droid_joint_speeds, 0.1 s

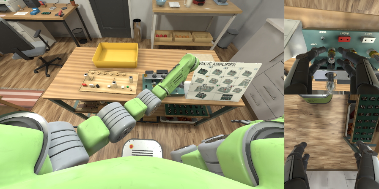R joints 71 -13 74 55 112 157 39, 217 -594 868, 0 0 -100, 100 3 0, 126, tips 18 -74 147, 18 74 147, -18 74 147, -18 -74 147. L joints -45 60 -6 52 129 123 93, 560 -229 884, 19 1 -98, -5 100 0, 29, tips 19 23 146, 18 -23 146, -18 -22 146, -18 22 147. Torso joints 645. Base. Camera 101 -1 1476, 52 2 -86, 4 -100 0

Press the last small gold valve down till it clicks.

[0.00, 0.00, 0.00, 0.00, 0.00, 0.00, 0.00, 0.00, 0.000, 0.000, 0.000, 0.000, 0.000, 0.000, 0.000, 0.000, 0.000, 0.000, 0.000, 0.000, 0.03, 0.07, 0.10, -0.01, -0.15, 0.36, -0.26, 0.77, 0.000, 0.000, 0.000, 0.000, 0.000, 0.000, 0.000, 0.000, 0.000, 0.000, 0.011, 0.001, 0.000, 0.000, 0.000, 0.00]
